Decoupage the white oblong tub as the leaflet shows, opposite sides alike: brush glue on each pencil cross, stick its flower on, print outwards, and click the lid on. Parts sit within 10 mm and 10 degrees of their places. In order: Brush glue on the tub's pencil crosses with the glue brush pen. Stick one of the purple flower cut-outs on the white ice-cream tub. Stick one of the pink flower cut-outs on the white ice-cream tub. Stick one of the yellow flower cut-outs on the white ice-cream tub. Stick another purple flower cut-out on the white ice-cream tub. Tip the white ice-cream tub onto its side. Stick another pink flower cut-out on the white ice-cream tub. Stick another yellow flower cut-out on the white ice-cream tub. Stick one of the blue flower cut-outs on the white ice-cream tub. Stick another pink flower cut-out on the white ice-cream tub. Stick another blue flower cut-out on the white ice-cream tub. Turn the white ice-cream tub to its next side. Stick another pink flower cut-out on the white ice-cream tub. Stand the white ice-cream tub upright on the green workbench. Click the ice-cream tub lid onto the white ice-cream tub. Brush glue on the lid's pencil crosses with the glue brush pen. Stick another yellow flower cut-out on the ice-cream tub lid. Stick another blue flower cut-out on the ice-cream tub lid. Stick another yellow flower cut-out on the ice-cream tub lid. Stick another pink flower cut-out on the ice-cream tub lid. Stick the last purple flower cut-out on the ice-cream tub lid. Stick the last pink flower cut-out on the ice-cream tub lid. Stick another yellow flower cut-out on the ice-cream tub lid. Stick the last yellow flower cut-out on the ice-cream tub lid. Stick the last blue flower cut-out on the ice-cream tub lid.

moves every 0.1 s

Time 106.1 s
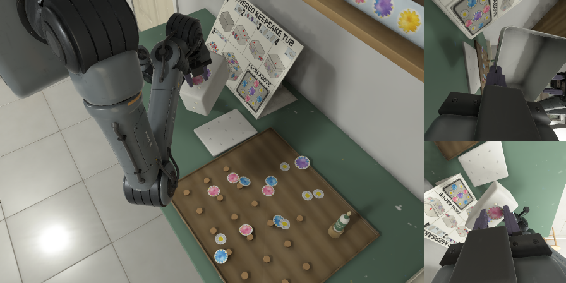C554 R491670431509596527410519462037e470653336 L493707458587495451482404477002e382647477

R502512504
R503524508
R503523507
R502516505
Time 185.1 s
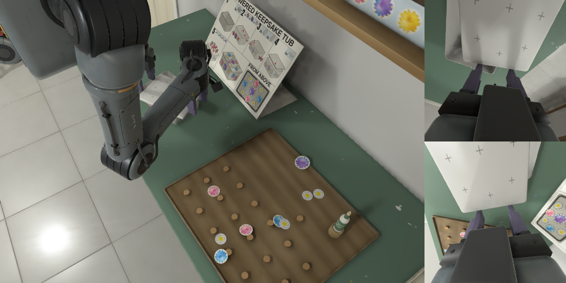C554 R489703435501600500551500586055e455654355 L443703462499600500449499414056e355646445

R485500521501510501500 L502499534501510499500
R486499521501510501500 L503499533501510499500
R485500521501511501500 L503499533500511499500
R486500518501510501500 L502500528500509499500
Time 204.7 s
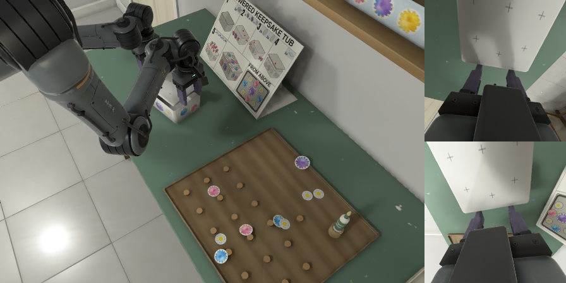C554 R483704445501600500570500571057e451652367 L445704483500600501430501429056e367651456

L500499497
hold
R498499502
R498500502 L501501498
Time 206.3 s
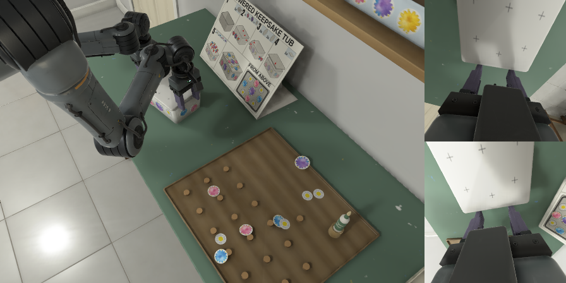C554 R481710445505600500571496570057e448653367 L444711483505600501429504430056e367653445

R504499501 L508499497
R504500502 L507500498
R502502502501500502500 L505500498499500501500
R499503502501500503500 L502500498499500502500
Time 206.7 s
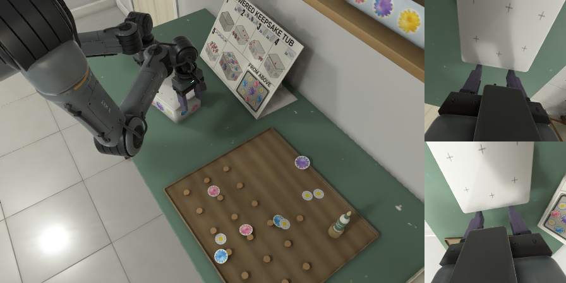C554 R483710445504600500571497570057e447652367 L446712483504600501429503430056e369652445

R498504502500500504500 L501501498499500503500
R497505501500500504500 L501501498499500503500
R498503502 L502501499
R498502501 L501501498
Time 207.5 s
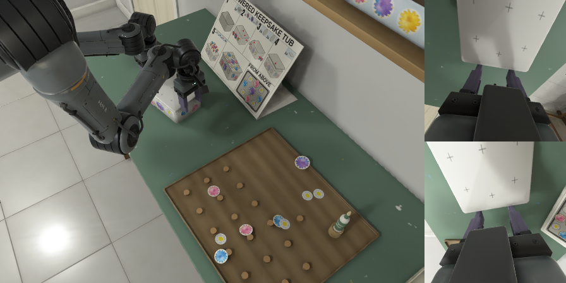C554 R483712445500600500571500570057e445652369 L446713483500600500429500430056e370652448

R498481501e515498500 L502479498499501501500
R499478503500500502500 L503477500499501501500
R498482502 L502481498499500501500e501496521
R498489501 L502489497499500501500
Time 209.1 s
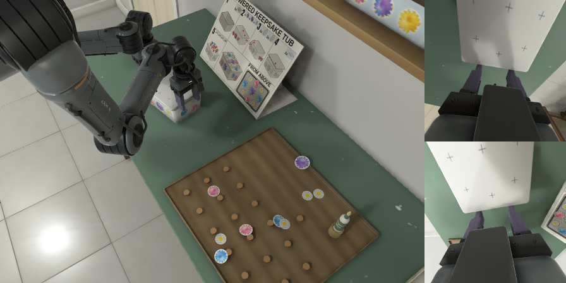C554 R481710445503600499572498569057e448652368 L444711484502600500428502431056e369652448

hold
L502500498
R500499502 L504500498
R503499502 L506499498
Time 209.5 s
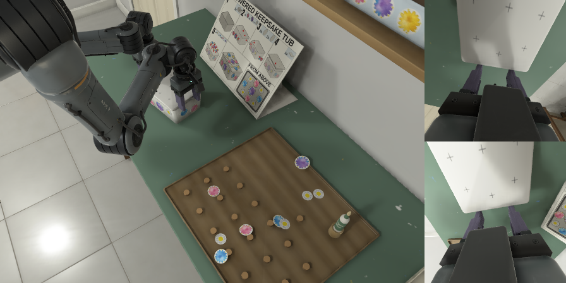C554 R482710445503600499572498569057e447652368 L445712484502600500428502431056e369652447

R504499502 L508498498
R504500502 L507499498
R502502502500500502500 L505500498499500501500
R499503501500500503500 L503500498499500502500
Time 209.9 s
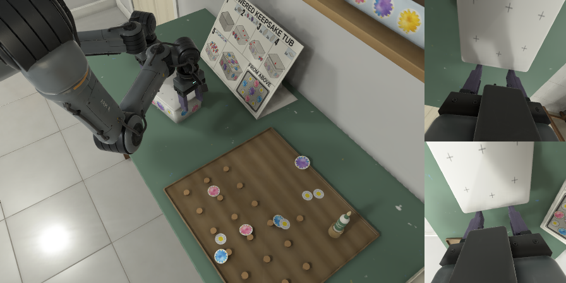C554 R484711445501600499572500569057e447652369 L447712484501600500428501431056e372651447

R498504502500500504500 L501500499499500503500
R497505502500500504500 L500501498499500503500
R498503502 L501501498
R498501501
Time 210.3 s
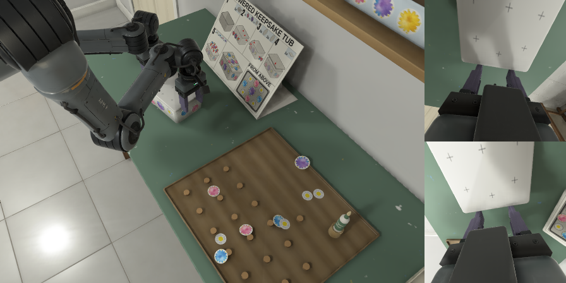C554 R483713445498600499572502569057e445652371 L447712484498600500428498431055e373651450

R497501501 L501501497
hold
hold
hold
R498491501500500502500 L502490498499500501500
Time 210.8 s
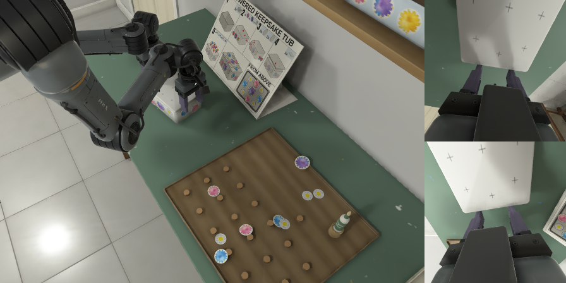C554 R483712445498600498572503569057e445652371 L446712484497600499428498431055e373651450

R498481501 L502481498
R499478503500500502500 L502478499499500500500
R498481501499500502500 L501481497498500501500
R498489501 L501488497
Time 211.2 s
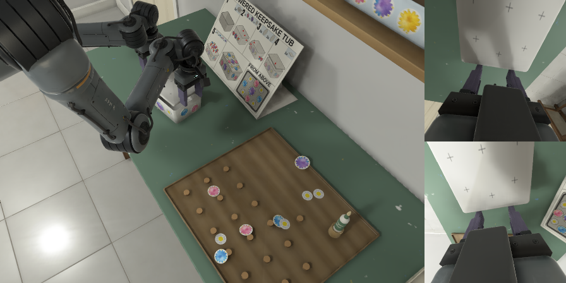C554 R483705445496600497572505569057e452652369 L446704484496600499428496431056e371650458

hold
L501499497
hold
hold
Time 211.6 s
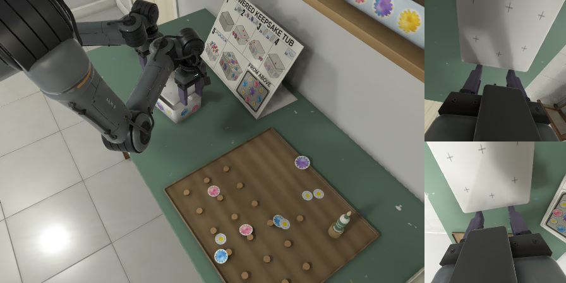C554 R483704445496600497572505569057e452651369 L447703484495600498428495431056e371650459

R496504501501501499500 L500507499500501497500
R493509501501502497500 L499514499500502496500
R492511500501502497500 L498515498500501496500
R494509502501501497500 L499512499500501496500
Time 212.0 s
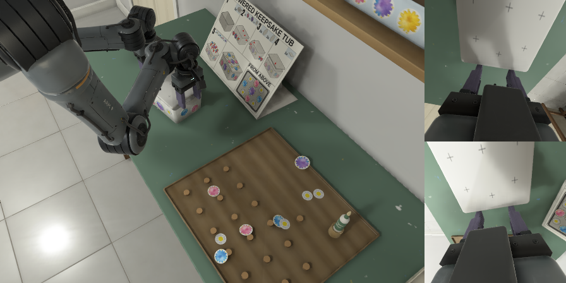C554 R482708444500600498574501568057e450652368 L446709484500600499426499432055e370651452

R496507503 L500509499
R497505502 L501506498
R498503502 L502504498499500499500
R498502502 L502502498
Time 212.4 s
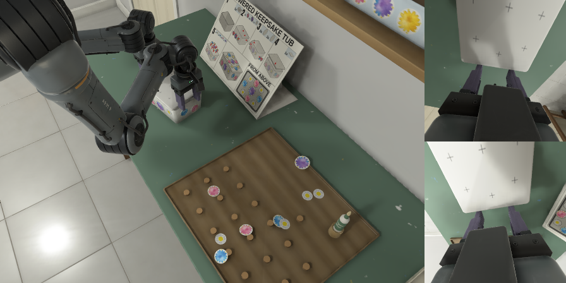C554 R481710445501600498574501567057e448652368 L445711484501600499426500432055e370652448

hold
R498500501
R501500501 L504500497
R503500501 L506500497
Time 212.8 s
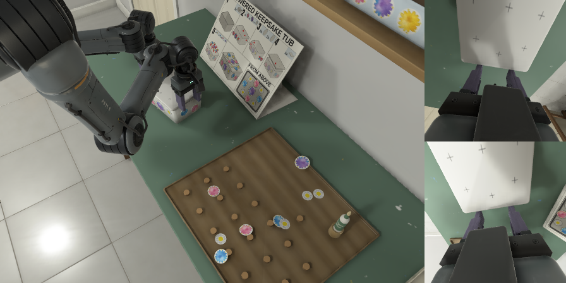C554 R482710444501600498574501567057e448652368 L446712484501600499426500432055e371652447

R504499502 L508499498e510497498
R504499502 L507499498e510497499
R502501502501500502500 L505500498500500501500
R499504501500500503500 L502501498499500503500
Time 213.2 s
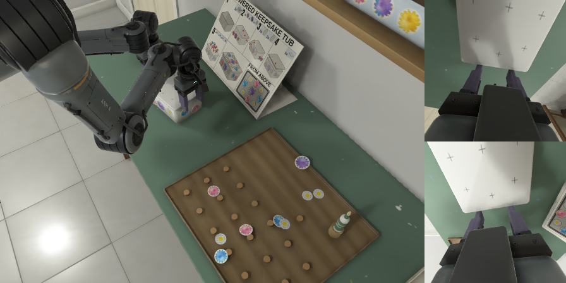C554 R484711444500600498574502568057e448652369 L448712484500600499426499432056e374651448

R498505502500501504500 L501500498499500503500
R498504502500500504500 L501500499499500502500
R497503501 L501501498
R498502501 L501502498
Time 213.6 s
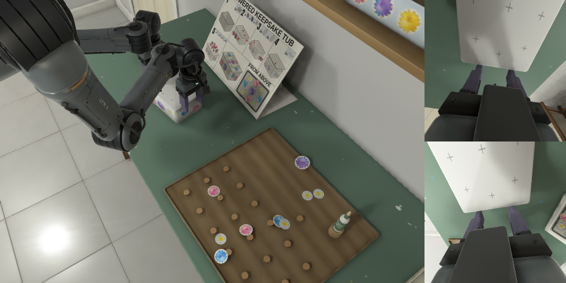C554 R484713445497600497574504568057e446652371 L448712484497600498426497432055e375650450

hold
hold
hold
R500500499 L499499501
R503499496501501500500 L497498503
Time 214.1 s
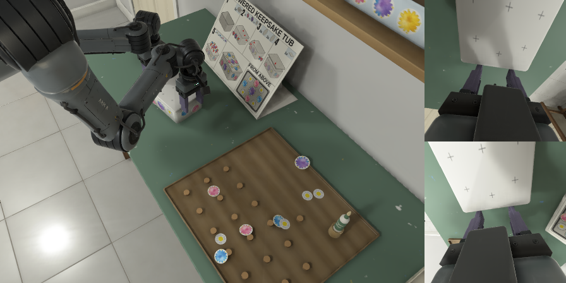C554 R484713444496600497573505568057e446652371 L448713484497600498426496432055e375650450

R504492497502501498500 L497493504501500498500
R501485501502500496500 L501488502502500497500
R491489511 L511490491502500497500
R483496520e501497514 L519495481
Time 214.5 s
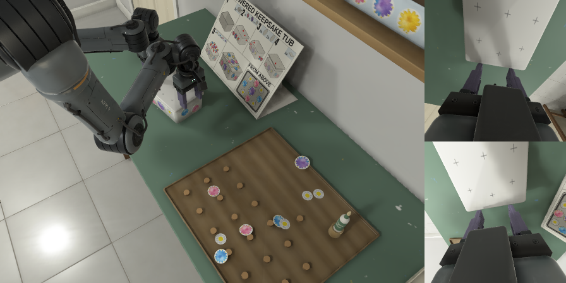C554 R482708447500600500574500567057e448652369 L450709482501600500426501432055e373651451

R484500518e497497516 L516500482500500500500
R490503512e494498510 L510503489
R496506505e494499506 L504506495
R498506501e494500503 L501506498
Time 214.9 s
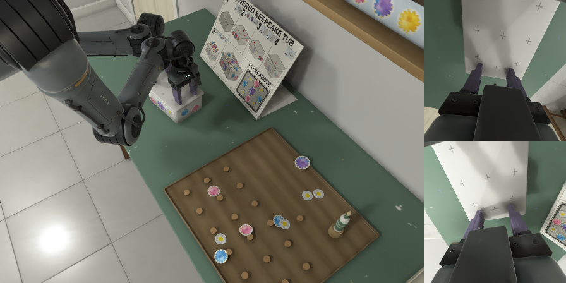C554 R478710451500600499574501567057e446651374 L454710478500600500426501432055e377650448

R500504499e496501501 L499504500
R500501500e498501500
Re499501500
hold
hold
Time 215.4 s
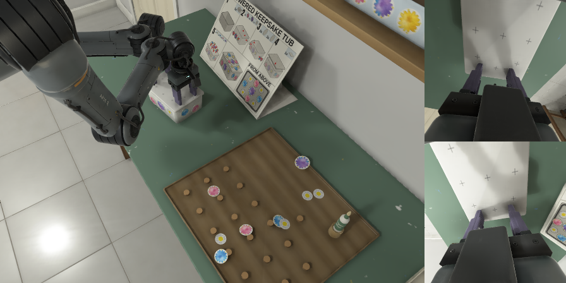C554 R478711451500600500574500567057e445651374 L454710478500600500426500432055e377650447

R500503499500500500500 L500504500
R500504499 L500506500
R500505499 L499506500
R499506500 L499507500
hold
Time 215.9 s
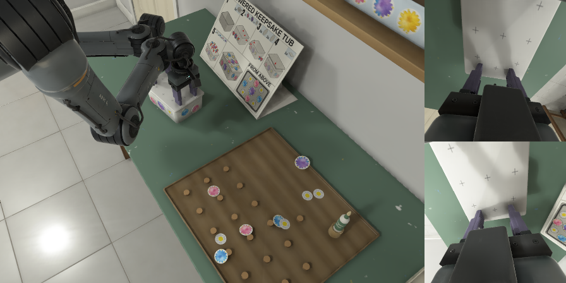C554 R478711451500600500574500567057e445651374 L454711478500600500426500433056e378649447

R499506499
hold
hold
R500500500 L499501500
R500493500 L499494500
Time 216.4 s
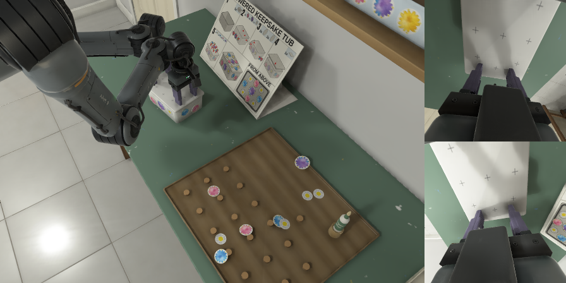C554 R478711451500600499574500567057e445651374 L454710478500600500426500432055e378650447

R499482500 L500483500
R500473500 L498475503
R501470500 L488480514
R500470500e526495497 L476489526
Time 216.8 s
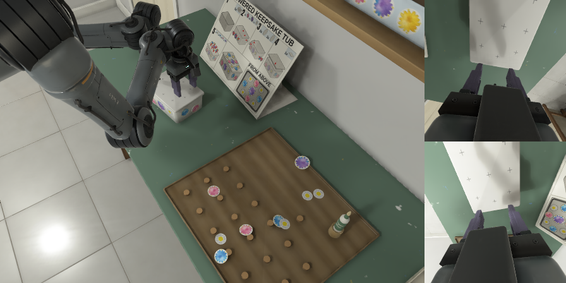C554 R478699451500600500574500567057e454651371 L450702482501600501426501433055e373650456

R499471500e526494498 L469492533e477501519
R500472500e523494499 L467491535e477500519
R500483500e513496500 L467491536e477500516
R500495500 L467492536
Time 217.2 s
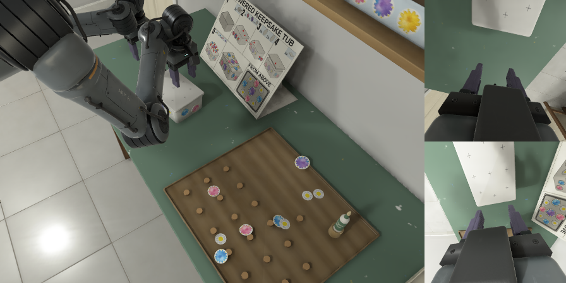C554 R478689451500600500574500567057e463648371 L438698496501600500426501433055e362650464

L469493533
L475493528
L486496515
hold
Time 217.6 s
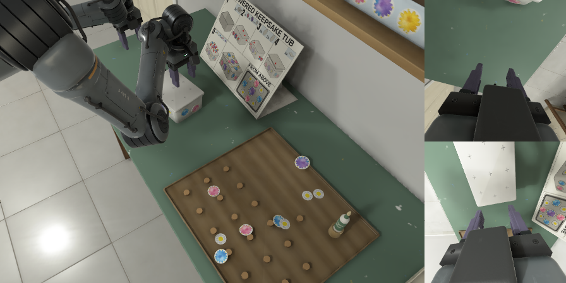C554 R478689451500600500574500567057e463648371 L427695508501600500426501433055e356650467

L500501500
hold
B500499501
B495495509
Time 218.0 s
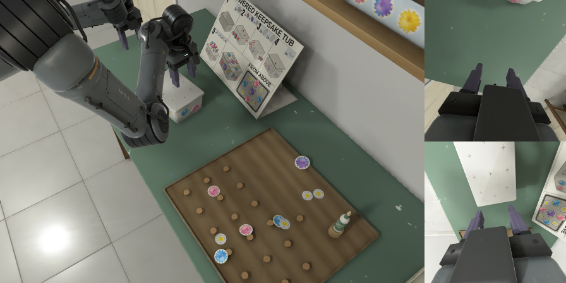C554 R478689452500600500574500568057e463648371 L426696508501600500426501432055e356650467

B487487523
B478478539
B471470553
B466464562
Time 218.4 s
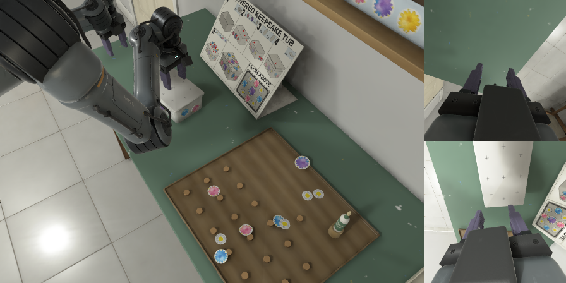C554 R471689449500600500566500575057e465648367 L413696499500600500434501425055e348650450

B464461566
B465462565
B468465560
B473471550
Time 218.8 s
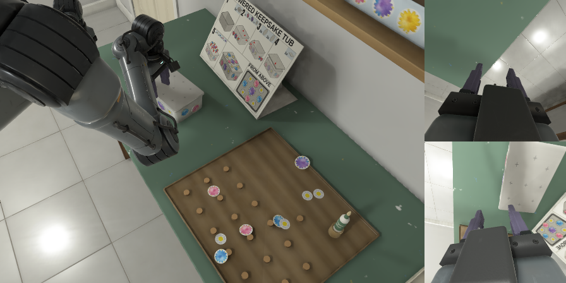C554 R458689440500600499548500588057e470648360 L391696477501600500452501412055e338650418

B480479537
B488488522
hold
hold
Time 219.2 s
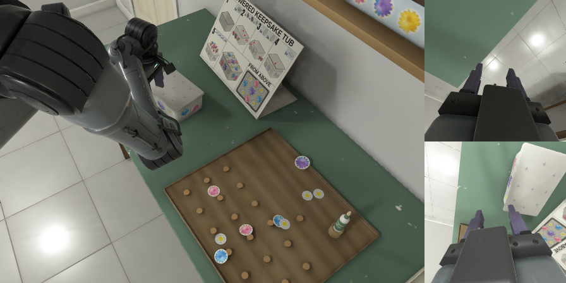C554 R455689438500600500543500590057e472648358 L386696471500600501457501410055e336650406

hold
hold
hold
hold
hold
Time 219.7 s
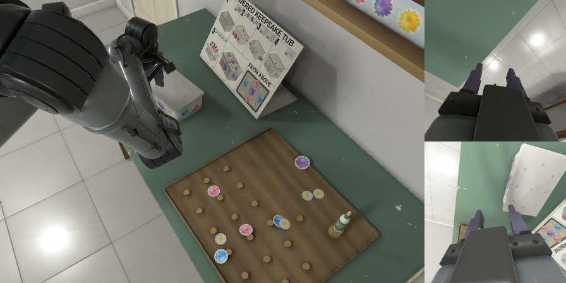C554 R455689438500600500543500590057e472648358 L386696471500600501457501410055e336650406

R510488494507500495493
R522478487514499490500
R535485475517499489500
R542495468518499489500
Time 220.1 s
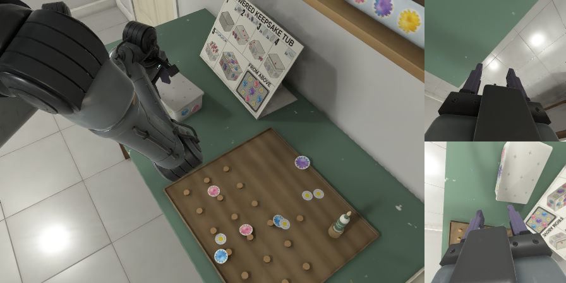C554 R462683434510599514541483589056e485647346 L386696471500600501457501410055e336650406

R539499468516499490500e524496443
R533499474514500492500
R529499480512500493500
R525499481511500493500
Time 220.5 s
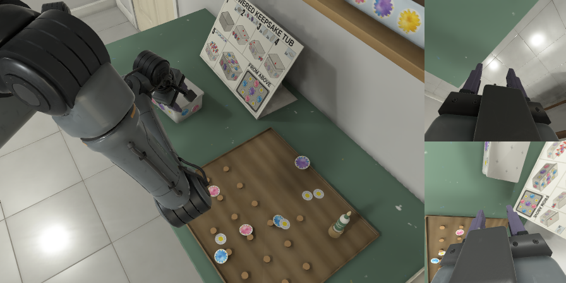C554 R480682421523589539536455582050e485648321 L386696471500600501457501410055e336650406

R524500481510500493500
R526501480509500492500
R527501479509501492500
R531500476511500492500e463479453
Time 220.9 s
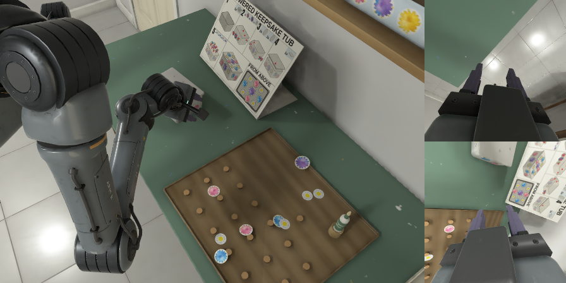C554 R491682412533580550530441574050e452648300 L386696471500600500457501410055e336650406

R535500471514500491500e485473448
R537501467516499490500
R539502464519499489500
R542503460518499487500
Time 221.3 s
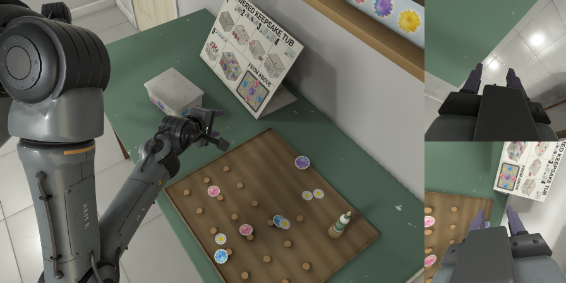C554 R505682400542563565521423561050e451635278 L386696471500600500457501410055e336650406

R543505457512499484500
R543508455504500481500
R543511453493503477500
R542513452484505474500
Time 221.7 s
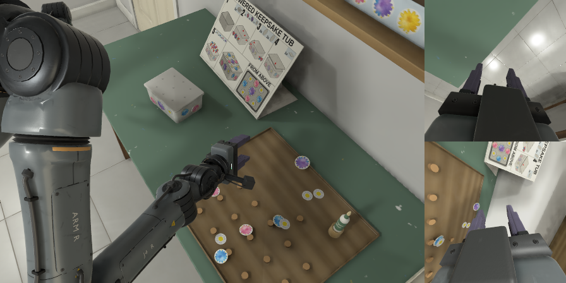C554 R524684381555542572498414551050e452626268 L386696471500600501457501410055e336650406

R541515452480505472500
R540516451480505472500
R538517451480506472500
R536519451480506472500
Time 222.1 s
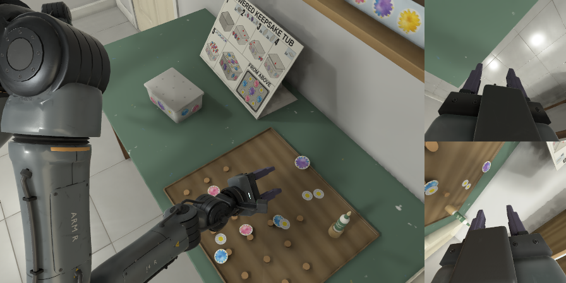C554 R545692356578530554468444577050e452627269 L386696471500600501457501410055e336650406

R535519452480506472500
R535519453480506472500
R535521456480506472500
R533524464482506475500e513532544
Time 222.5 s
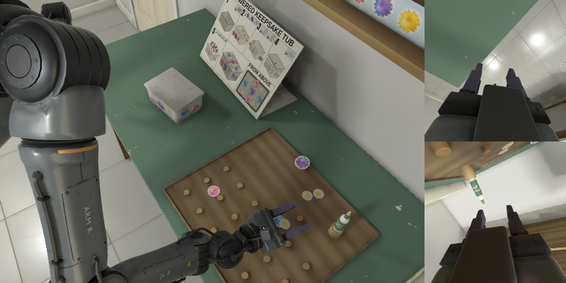C554 R560700335591508542460487591050e457636279 L386696471500600501457501410055e336650406

R525529480490504486500e514529544
R515529494e515519535
R508516499e509509518
R503505500
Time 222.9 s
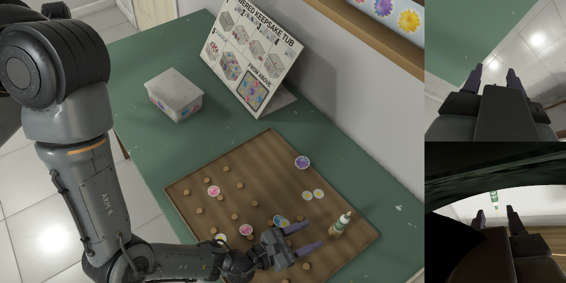C554 R568710329592499539461500592050e462645293 L386696471500600501457501410055e336650406

hold
hold
R512505505
R525510510
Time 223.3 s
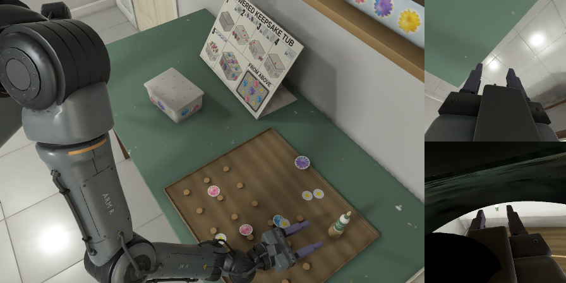C554 R570712330592500538462500592050e464646295 L386696471500600501457501410055e336650406

R533509514
R534509514499500500500
R530506511
R524502509
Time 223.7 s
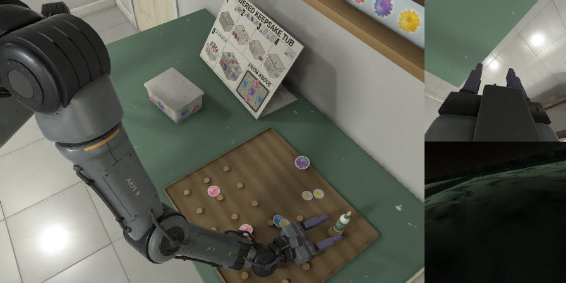C554 R584715336592500538462501592050e477648309 L386696471500600501457501410055e336650406

R517501507
R512501505
R507500502
hold
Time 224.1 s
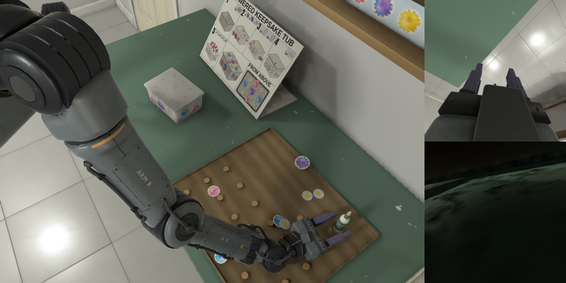C554 R590715338592500538462501592050e483648314 L386696471500600501457501410055e336650406

hold
hold
R499500501500500500460
R500500500500500500460
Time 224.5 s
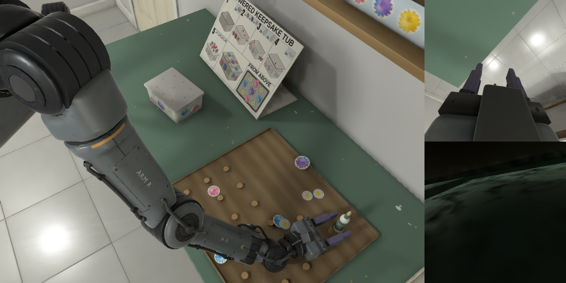C554 R590715338592500538462501592050e483648314 L386696471500600501457501410055e336650406

R500501500500500500460
R500500500
R500500500500500500460
R500500500500500500468
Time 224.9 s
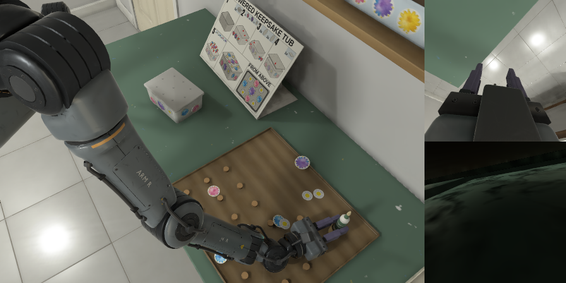C554 R590715338592500538462501592026e483648314 L386696471500600501457501410055e336650406

R500500500
hold
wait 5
R500492500
R501481500
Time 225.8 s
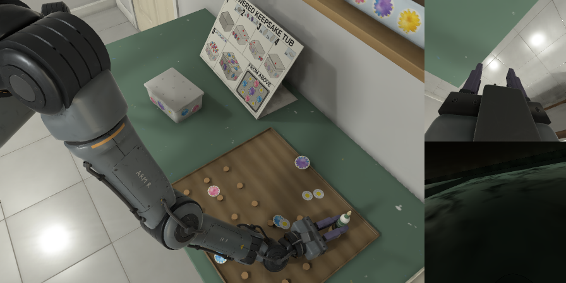C554 R590715338592500538462501592022e482647312 L386696471500600501457501410055e336650406

R500470499500499502500
R499461501501498504500
R493460507502496509500
R487462515503494514500
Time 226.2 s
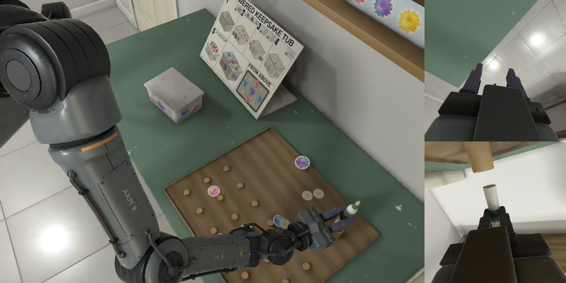C554 R589699339591507541460496591022e477640289 L386696471500600500457501410055e336650406

R481463521503493517500
R475460527503491519500e500459455
R471458531504490521500e504457461
R468456533504491522500e509456467
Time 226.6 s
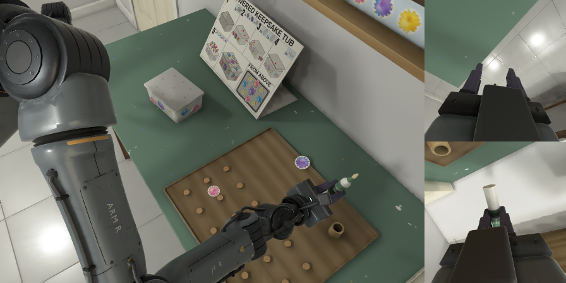C554 R578682350580531552453479586022e476622268 L386696471500600500457501410055e336650406

R467457534503491522500e503469478
R467456534503490522500e497484488
R467455532504490523500e508481491
R468455531504490523500
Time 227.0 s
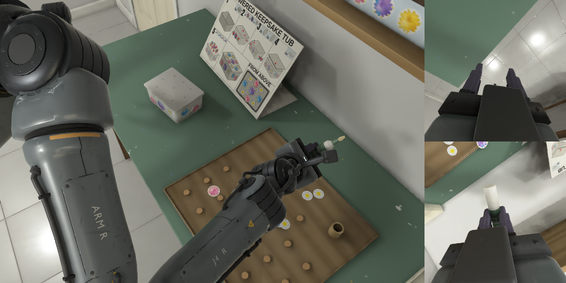C554 R563662364557552563452458577022e478610261 L386696471500600501457501410055e336650406

R468456532503491523500
R465458535503491524500
R463462537504490525500
R461465539504489527500
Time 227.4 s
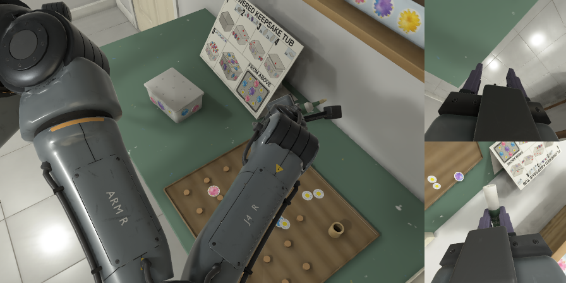C554 R547644379526564572460439569022e494599262 L386696471500600501457501410055e336650406

R459468542504489528500e544485524
R457473545505489529500e542487529
R457480547506492529500e535494529
R459486549508502529500e525501525
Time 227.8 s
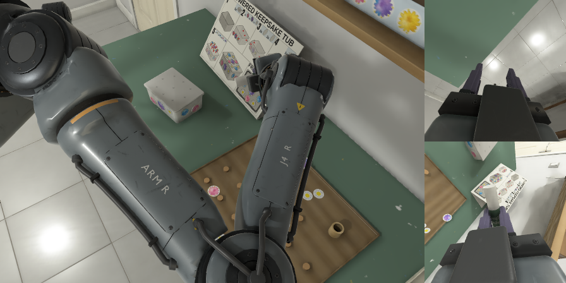C554 R528634398488562577481422560022e512593274 L386696471500600501457501410055e336650406

R461492550509512528500e516507520
R464499550510518527500
R469504548510519525500e513509522
R475508541509517521500e515504524
